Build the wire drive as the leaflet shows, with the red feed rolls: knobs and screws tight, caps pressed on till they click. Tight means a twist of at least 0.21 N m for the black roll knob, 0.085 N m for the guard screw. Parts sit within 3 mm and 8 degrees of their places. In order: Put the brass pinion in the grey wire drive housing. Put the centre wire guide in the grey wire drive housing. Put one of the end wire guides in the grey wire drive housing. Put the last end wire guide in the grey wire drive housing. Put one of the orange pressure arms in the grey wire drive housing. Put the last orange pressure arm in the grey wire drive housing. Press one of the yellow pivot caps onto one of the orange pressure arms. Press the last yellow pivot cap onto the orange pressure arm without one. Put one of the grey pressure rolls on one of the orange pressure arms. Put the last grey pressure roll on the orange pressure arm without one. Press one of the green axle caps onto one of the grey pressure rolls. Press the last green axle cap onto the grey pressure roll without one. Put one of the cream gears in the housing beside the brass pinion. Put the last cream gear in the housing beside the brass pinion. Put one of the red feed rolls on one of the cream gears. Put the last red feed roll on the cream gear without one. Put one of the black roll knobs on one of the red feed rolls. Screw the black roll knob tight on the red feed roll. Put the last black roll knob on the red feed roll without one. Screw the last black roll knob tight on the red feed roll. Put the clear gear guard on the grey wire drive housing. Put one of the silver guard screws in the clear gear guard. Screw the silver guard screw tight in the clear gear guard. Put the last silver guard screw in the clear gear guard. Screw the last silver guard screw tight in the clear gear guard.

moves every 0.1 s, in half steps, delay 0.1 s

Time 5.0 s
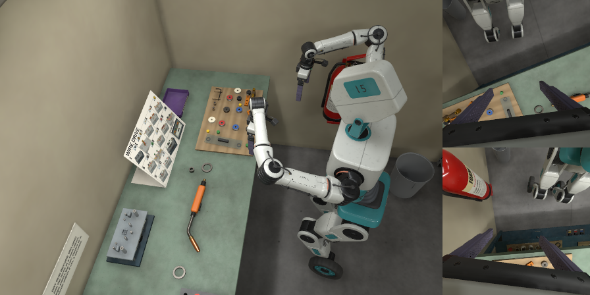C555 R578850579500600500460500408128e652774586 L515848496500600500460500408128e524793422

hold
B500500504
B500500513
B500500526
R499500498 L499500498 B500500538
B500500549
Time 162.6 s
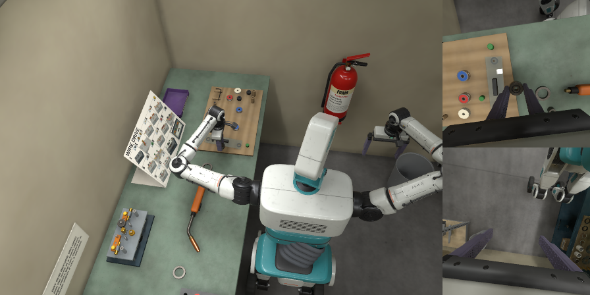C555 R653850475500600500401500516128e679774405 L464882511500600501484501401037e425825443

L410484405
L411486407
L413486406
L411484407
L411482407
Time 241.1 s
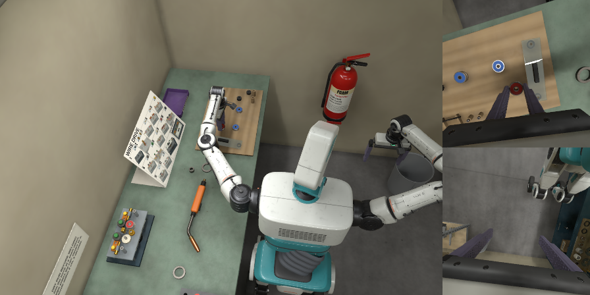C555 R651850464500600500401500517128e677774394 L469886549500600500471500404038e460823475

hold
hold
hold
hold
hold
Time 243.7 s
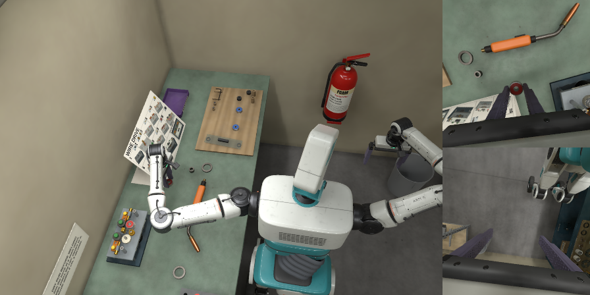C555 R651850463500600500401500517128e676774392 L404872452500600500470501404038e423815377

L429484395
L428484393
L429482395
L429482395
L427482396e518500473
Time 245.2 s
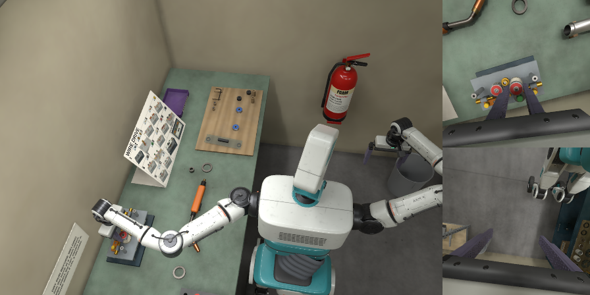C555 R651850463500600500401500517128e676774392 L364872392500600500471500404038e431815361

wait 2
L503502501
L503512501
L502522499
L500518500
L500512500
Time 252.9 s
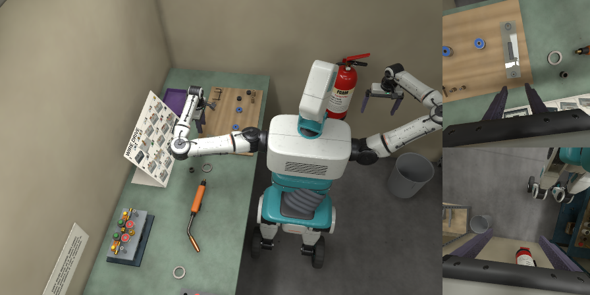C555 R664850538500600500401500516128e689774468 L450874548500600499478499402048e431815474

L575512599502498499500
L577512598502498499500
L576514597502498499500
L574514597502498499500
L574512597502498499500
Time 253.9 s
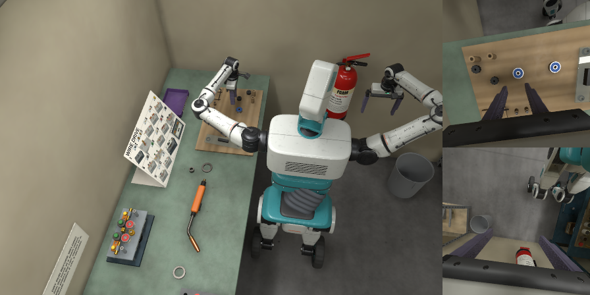C555 R664850538500600500401500517128e689774468 L491881600500600499482499402048e454824536

L572512598
L567514592504498500500
L557518581
L535528554
L517536530503500501500
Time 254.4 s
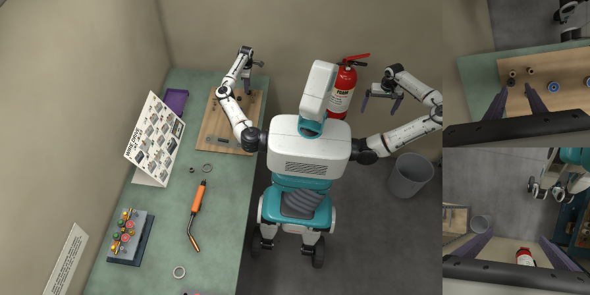C555 R664850538500600500401500517128e689774468 L508888623500600499484499401048e481825553

L502526513
L498508505
hold
L498500501
hold
hold
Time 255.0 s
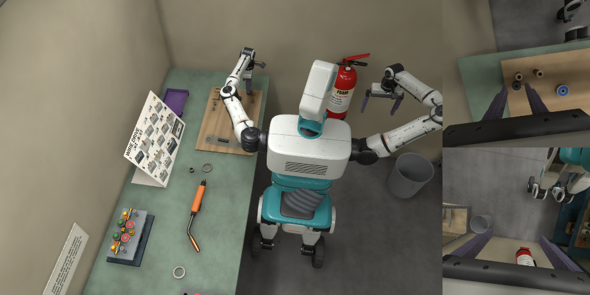C555 R664850538500600500401500517128e689774468 L509890624500600500484500401048e483826553

L499500498
hold
hold
hold
L498514501
L497526499
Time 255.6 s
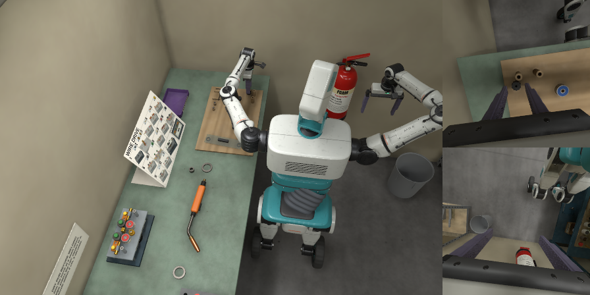C555 R664850538500600500401500517128e689774468 L508891624500600500484500401048e483827553

L499528498
L500522500
L500514500
hold
hold
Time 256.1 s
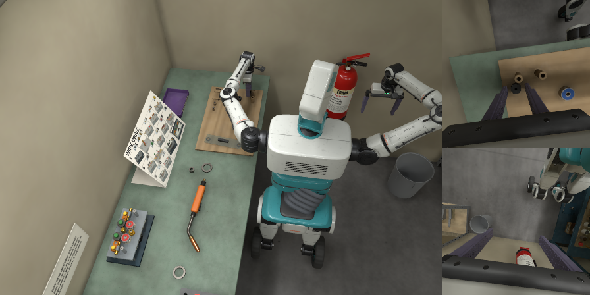C555 R664850538500600500401500517128e689774468 L508896624500600500484500401048e483829553

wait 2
L500498500500500500460
L500500500500500500460
L500500500500500500460
L500500500500500500460
L501500502500500500490
L501500502500500500490
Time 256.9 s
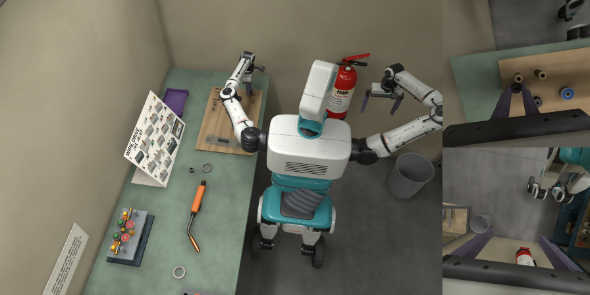C555 R664850538500600500401500517128e689774468 L508896624500600500484500401027e483829553

L502494499500500500490
L502470499
L500442500e496468502
L499434498
L499440498
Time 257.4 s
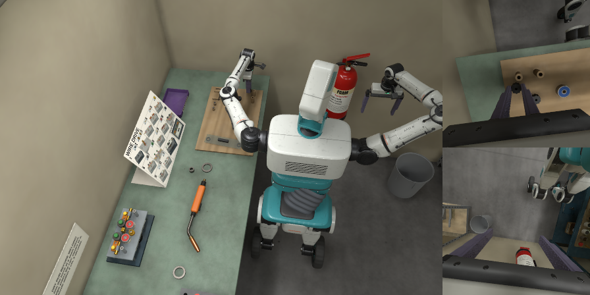C555 R664850538500600500401500517128e689774468 L508887624500600500484500401027e483824553

L500464500
hold
hold
hold
B499500500
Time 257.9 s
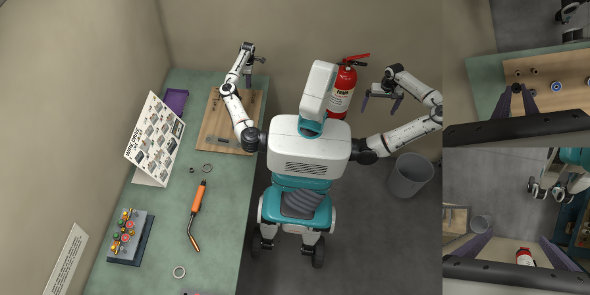C555 R664850538500600500401500517128e689774468 L508881624500600500484500401027e483822553

B493500500
B483500500
B472500500
B461500500
B452500500
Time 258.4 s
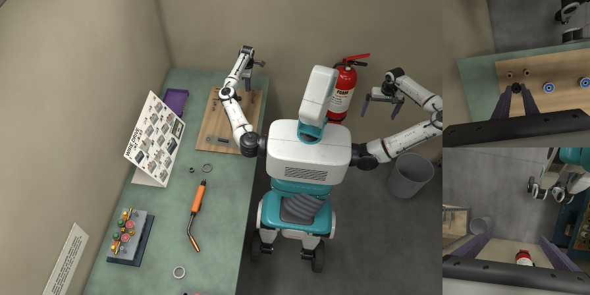C555 R662850527500600500401500517128e687774456 L506881612500600500484500401027e481822542

B445500500
B440500500
B437500499
B437500499
B439500500
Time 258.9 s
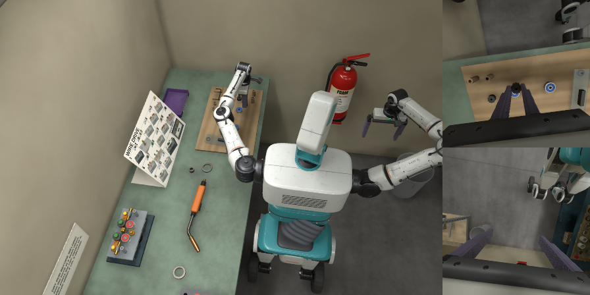C555 R656850490500600500401500517128e682774423 L501881576500600500484500401027e476822509

B442500500
B448500500
B456500500
B466500500
B477500500
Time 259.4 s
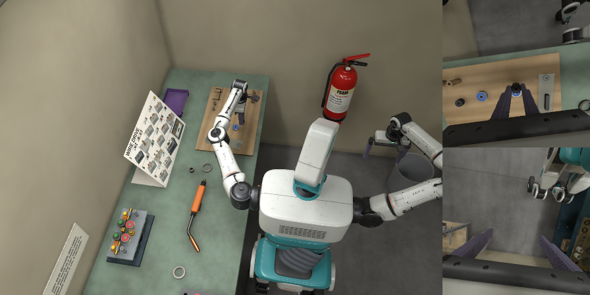C555 R652850465500600500401500517128e677774396 L496881551500600500484500401027e471822482

B488500500
hold
hold
hold
hold
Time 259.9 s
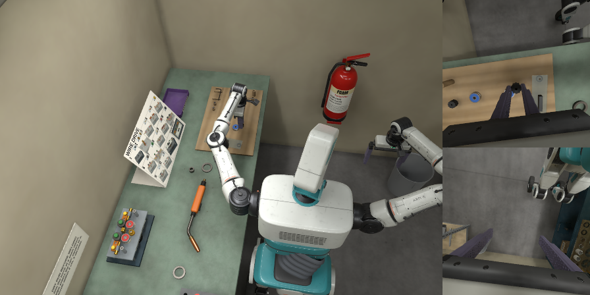C555 R651850464500600500401500517128e677774393 L496881549500600500484500401027e471822479

hold
L483498479500490500500
L462496454500480500500
L439494430499470498500
L425490410499462498500
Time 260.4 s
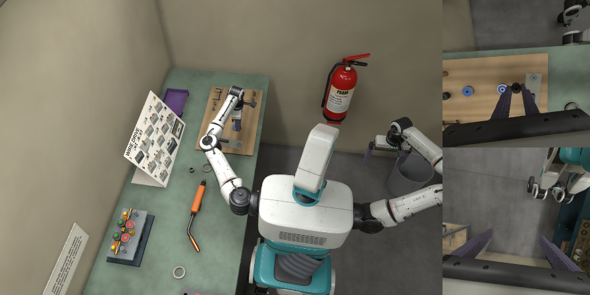C555 R651850463500600500401500517128e677774393 L488880540500600501498501400027e456824473

L418490400497458499500
L417490398497458499500e402494412
L416490401497458499500
L415490399497458499500
L415492399497456499500
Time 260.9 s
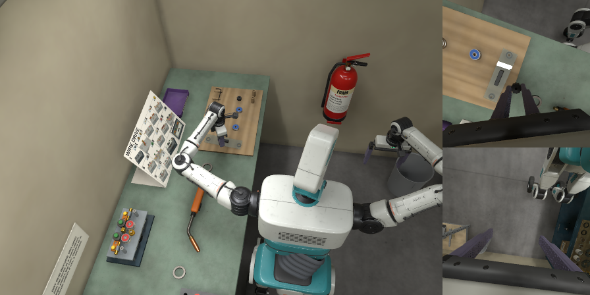C555 R651850463500600500401500517128e677774393 L463877510500600502541501409027e430823447

L416490401497456499500
L418490400497458499500
L417490398497458499500
L415490399497456499500
L416490401497456499500
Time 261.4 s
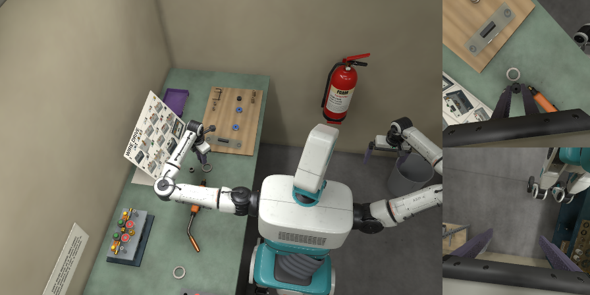C555 R651850463500600500401500517128e677774393 L442875485501600501572500431027e418817413

L416490401498458501500e500478382
L416490401498458501500e510484388
L416490401498458501500e518490391
L417490403498458501500
L417490403498458501500
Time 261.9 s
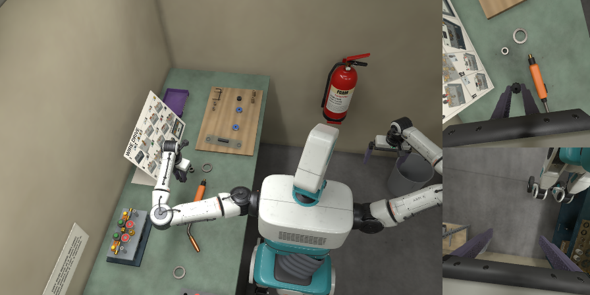C555 R651850463500600500401500517128e677774393 L419872457500600501594500466027e422812381

L418490400498458501500
L416490401500458500500e533500431
L417490403500458500500
L417492403498458501500
L416490401496458502500
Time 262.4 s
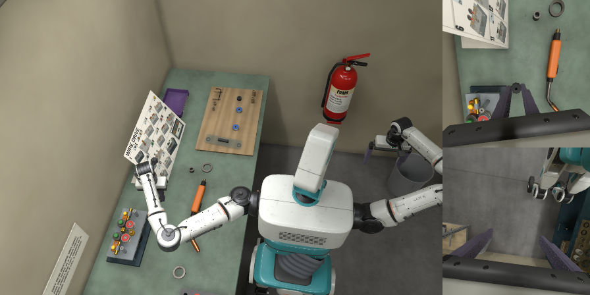C555 R651850463500600500401500517128e677774393 L396869429501600501600499506027e431810363

L416490401498458501500
L417492403498458501500e515496481
L417492403499458503500e505498493
L420492403499460503500e500498500
L430496416498464501500
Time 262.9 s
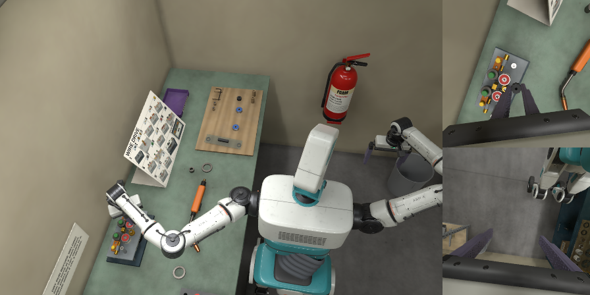C555 R651850463500600500401500517128e677774393 L371867399501600501587498549027e434809359

L443504434496470502500
L464518462497482504500
L484528486
L496520500
L499508503
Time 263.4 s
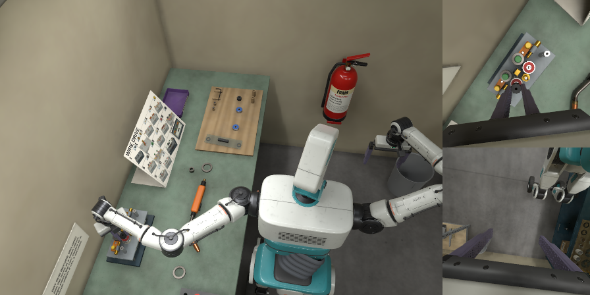C555 R651850463500600500401500517128e677774393 L364871391500600500581500558027e433811360

hold
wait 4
L501498502
hold
hold
hold
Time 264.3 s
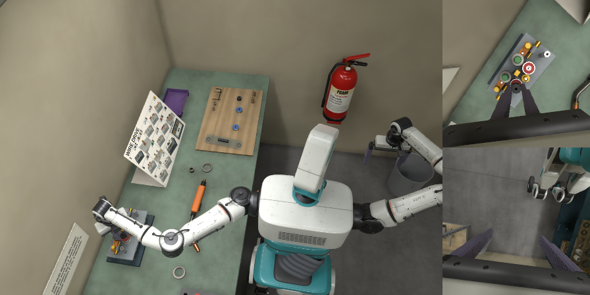C555 R651850463500600500401500517128e676774393 L364871392500600500581500558027e433811360

hold
L499502503
L499506503
L500510500
L500512500
L500514500
L500510500
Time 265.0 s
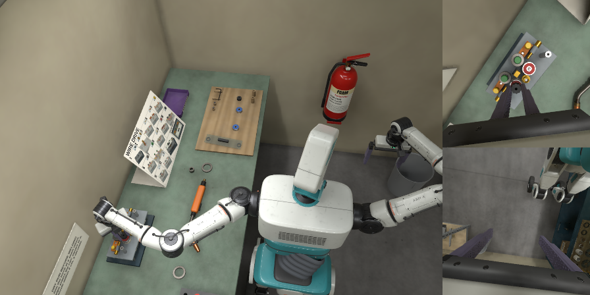C555 R651850463500600500401500517128e676774393 L364874392500600500581500558027e433812360

hold
hold
L500504500500546500500
L498504501500592500500
L498504501500608500500
L498504501500610500500
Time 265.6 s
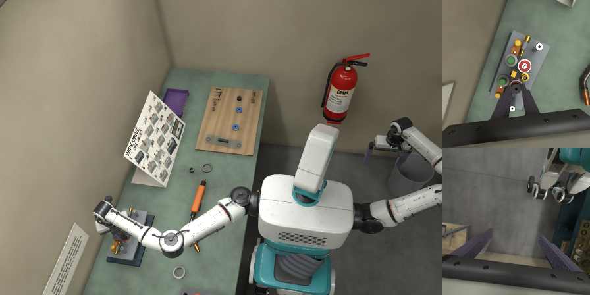C555 R652850463500600500401500517128e676774393 L364874392500600500599500517027e432813360

L498504501500610500500
L499504503500610500500
L499504503500610500500
L499504503500610500500
L499504503500610500500
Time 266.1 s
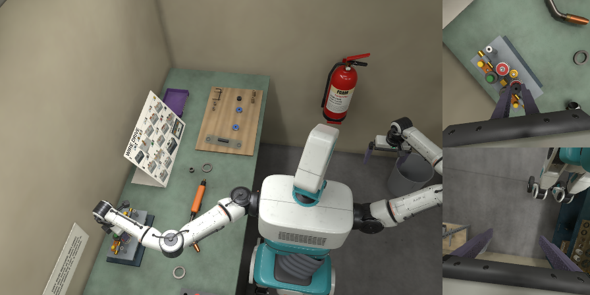C555 R651850463500600500401500517128e676774393 L364874392500600500564500423027e432814361

L501504502500610500500
L501504502500610500500
L501504502500610500500
L501504502500610500500
L501504502500610500500
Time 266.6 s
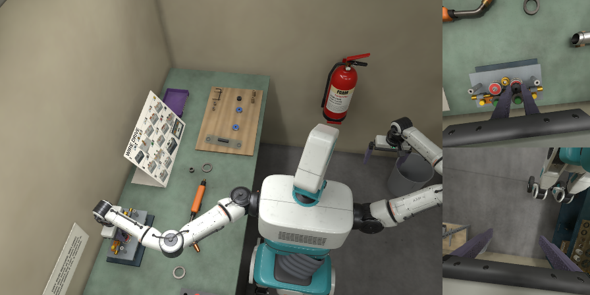C555 R652850463500600500401500517128e676774393 L364874392500600500465500406027e432814361

L501504502500610500500
L501504502500610500500
L501504502500608500500
L501504502500608500500
L501504502500610500500
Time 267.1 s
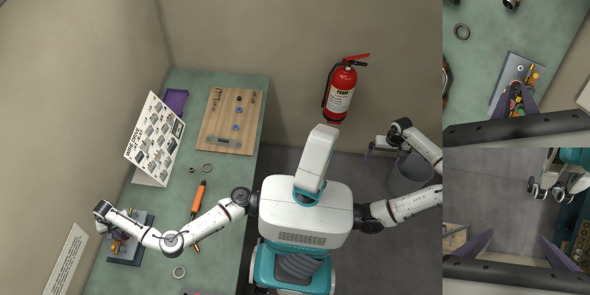C555 R652850463500600500401500517128e676774393 L364874392500600500402500483027e432815361

L500504500500610500500
L500504500500610500500
L500504500500610500500
L500504500500610500500
L500504500500610500500
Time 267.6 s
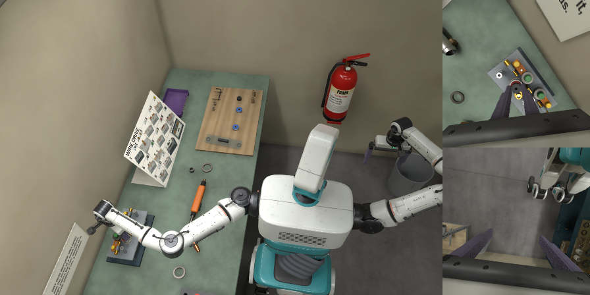C555 R652850463500600500401500517128e676774393 L364874392500600500436500577027e432815361

L500504500500610500500
L500504500500602500500
L500504500500564500500
hold
hold
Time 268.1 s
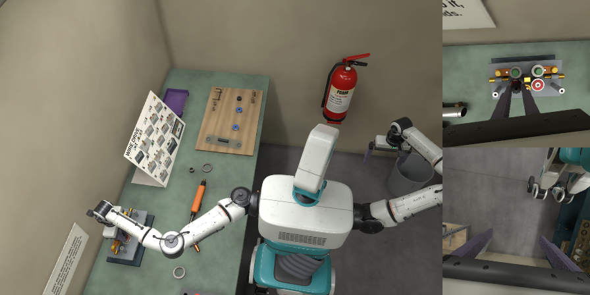C555 R652850463500600500401500517128e676774393 L365874392500600500511500599027e432815360

hold
L500504500500502500514
L500504500500502500507
hold
hold
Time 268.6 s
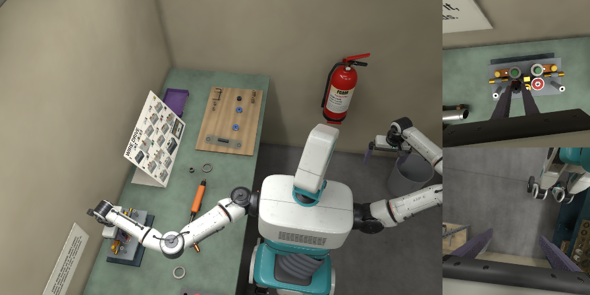C555 R652850463500600500401500517128e676774393 L365874392500600500512500599027e432815360

hold
hold
L500498500500474500500
L498498501500430500500
L498500501500402500500
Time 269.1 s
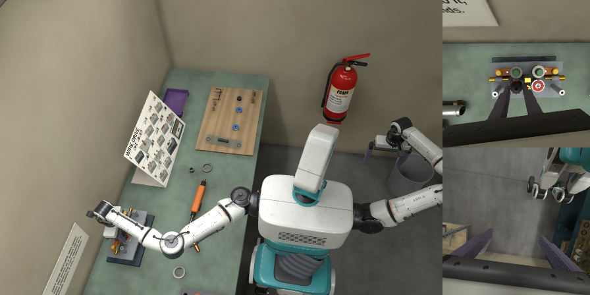C555 R651850463500600500401500517128e676774393 L364875392500600500486500599034e432816360

L500500500500394500500
L500500500500392500500
L500500500502390499500
L500500500502392499500
L500500500500392500500
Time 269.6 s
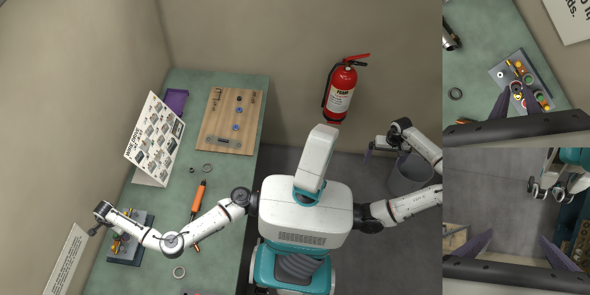C555 R651850463500600500401500517128e676774393 L364875392500600501408500538034e432816360

L500500500499392498500
L500500500499392498500e499492503
L500500500500392500500
L500500500500392500500
L500500500500392500500
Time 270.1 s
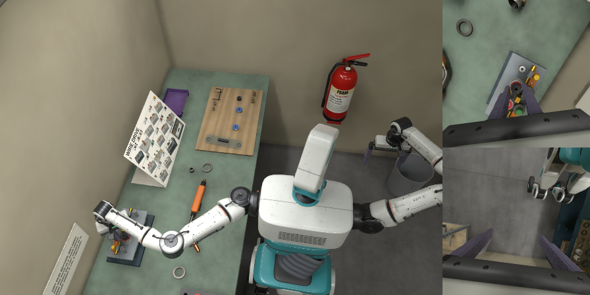C555 R651850463500600500401500517128e676774393 L364875392500600500428500431034e432815360

L500500500500392500500
L500500500500392500500
L500500500500392500500
L500500500502392499500
L500500500502392499500
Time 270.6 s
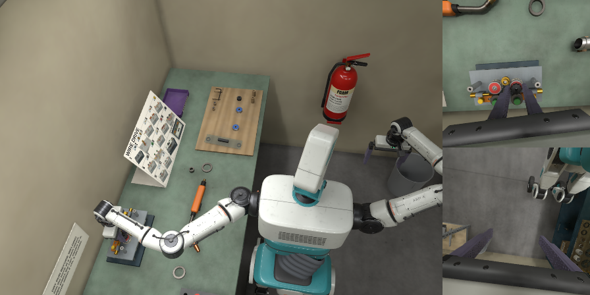C555 R651850463500600500401500517128e676774393 L364875392500600500513500401034e432814360

L500500500500392500500
L500500500499392498500
L500500500500392500500
L500500500500392500500
L500500500500392500500
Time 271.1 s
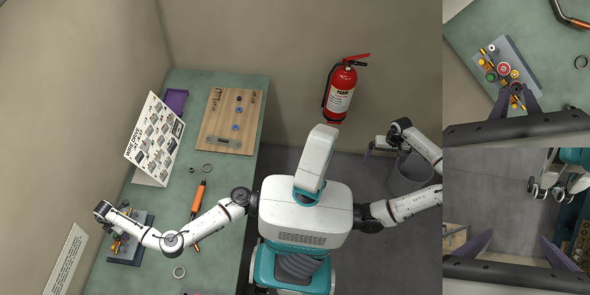C555 R651850463500600500401500517128e676774393 L364875392500600500592500462034e432814361

L501502502500392500500
L501502502500392500500
L500500500500392500500e504492498
L500500500500416500500
L499500498500462500500
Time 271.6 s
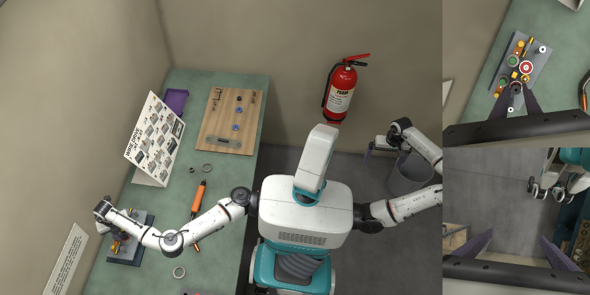C555 R651850463500600500401500517128e676774393 L364875392500600500582500557034e432813361

L500500500501492502500
hold
hold
L498500501500500500467
hold
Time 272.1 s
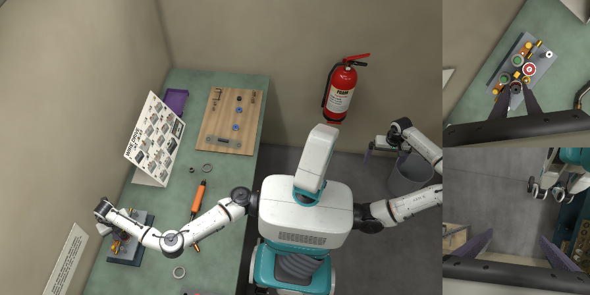C555 R651850463500600500401500517128e677774393 L364875392500600500581500558032e433813360

L500500500
hold
L502500499500526500500
L502500499500570500500
L502500499500598500500
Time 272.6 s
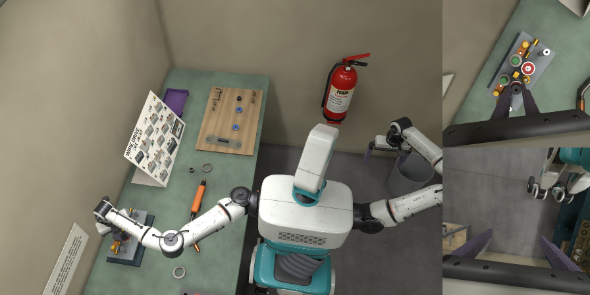C555 R651850463500600500401500517128e677774393 L364875392499600500596500526027e433813360

L500500500500608500500
L500500500500608500500
L500500500500608500500
L500500500500608500500
L499500498500608500500
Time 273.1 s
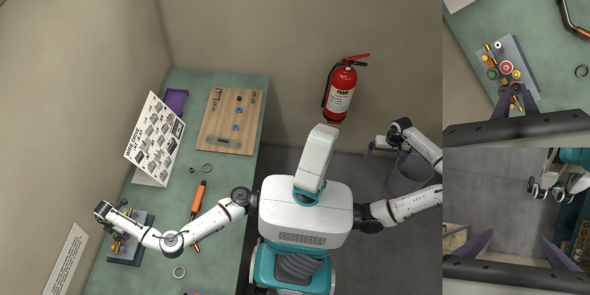C555 R651850463500600500401500517128e677774393 L364875392500600501578500438027e432814360

L499500498500608500500
L500500500500608500500
L498500501500608500500
L498500501501608502500
L498500501501608502500
